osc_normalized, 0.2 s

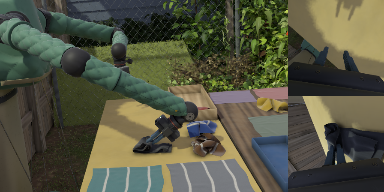R 731 -518 37, -80 -1 -60, 60 1 -80, 7. L 562 60 144, 0 0 -100, 63 -77 0, 45. Base. Camera 821 -2072 679, -6 96 -27, 100 4 -8

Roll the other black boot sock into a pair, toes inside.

[-0.001, -0.002, -0.005, -0.007, 0.005, 0.004, 0.89, 0.000, 0.000, 0.000, 0.000, 0.000, 0.000, 0.18, 0.000, 0.000, 0.000]
